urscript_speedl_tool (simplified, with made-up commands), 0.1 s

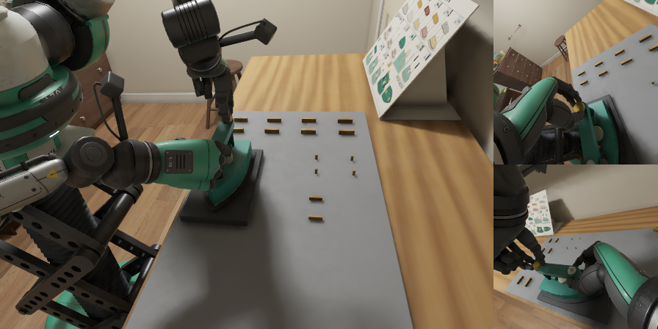R -87 322 469, 15 58 80, 98 -1 -18, 13, tips 15 27 124, 15 64 125, 7 45 63, -10 43 56, -22 42 51. L -69 300 573, 1 100 -1, 1 -1 -100, 15, tips 17 -32 124, 23 -63 125, 6 -61 124, -10 -41 57, -22 -41 52. Base. Camera 442, -5 60 80, 100 9 0

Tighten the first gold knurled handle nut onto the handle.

right: speedl(in_tool([0.000, 0.000, 0.000, 0.00, 0.00, 0.00]), a=5)
right: rq_move(255)
right: set_thumb([0.000, 0.000, 0.000])
right: set_index([0.000, 0.000, 0.000])
right: set_middle([0.000, 0.000, 0.000])
right: set_ring([0.000, 0.000, 0.000])
right: set_little([0.000, 0.000, 0.000])
left: speedl(in_tool([0.000, 0.000, 0.000, -0.03, -0.01, 1.57]), a=5)
left: rq_move(254)
left: set_thumb([0.000, 0.000, 0.000])
left: set_index([0.000, 0.000, 0.000])
left: set_middle([0.000, 0.000, 0.000])
left: set_ring([-0.004, -0.007, -0.010])
left: set_little([0.000, 0.000, 0.000])
set_base([0.000, 0.000, 0.00])
